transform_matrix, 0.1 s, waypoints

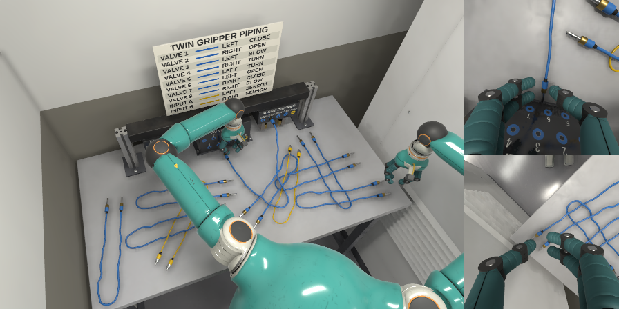R 498 -187 208, 0 -3 -100, 1 100 -3, 15, tips 0 -17 146, 12 15 146, -12 15 146. L 499 393 84, 0 0 -100, -78 62 0, 19, tips 0 19 146, 12 -17 147, -12 -18 147. Base. Camera -222 146 1128, 55 19 -82, 35 -94 2
right matrix: -1.000 0.012 -0.005 0.498 0.012 1.000 -0.026 -0.187 0.004 -0.026 -1.000 0.208; gripper: 0.015; thumb: 0.000 -0.017 0.146; index: 0.012 0.015 0.146; middle: -0.012 0.015 0.146
left matrix: -0.622 -0.783 0.000 0.499 -0.783 0.622 0.003 0.393 -0.002 0.002 -1.000 0.084; gripper: 0.019; thumb: 0.000 0.019 0.146; index: 0.012 -0.017 0.147; middle: -0.012 -0.018 0.147
base: 0.000 0.000 0.000

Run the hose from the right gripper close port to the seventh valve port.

right matrix: -1.000 0.010 -0.003 0.498 0.010 1.000 -0.015 -0.187 0.003 -0.015 -1.000 0.208; gripper: 0.014
left matrix: -0.629 -0.777 -0.001 0.498 -0.777 0.629 0.001 0.415 -0.001 0.001 -1.000 0.045; gripper: 0.026; thumb: 0.000 0.021 0.146; index: 0.012 -0.020 0.147; middle: -0.012 -0.020 0.147
